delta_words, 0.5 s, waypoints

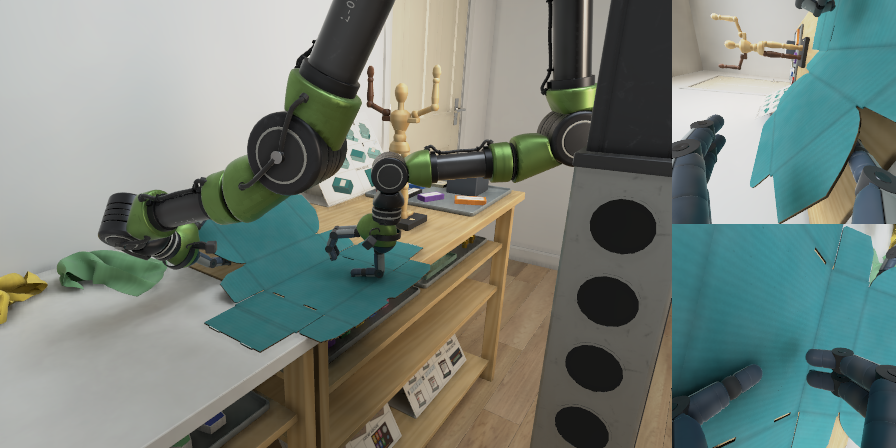R 9 412 918, -66 74 15, -72 -67 17, 41, tips 0 -29 129, 12 29 130, -12 29 130. L -236 316 899, 48 5 88, -2 100 -4, 126, tips 0 73 146, 12 -71 147, -12 -71 147. Base. Camera 436, 0 32 95, 100 1 0

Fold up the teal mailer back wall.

R right 20 up 26 away 22 tipleft 1 open 50t500466516i500516516m500516516 L left 1 away 1 tipaway 0t500500500i500500500m500500500 B500500500
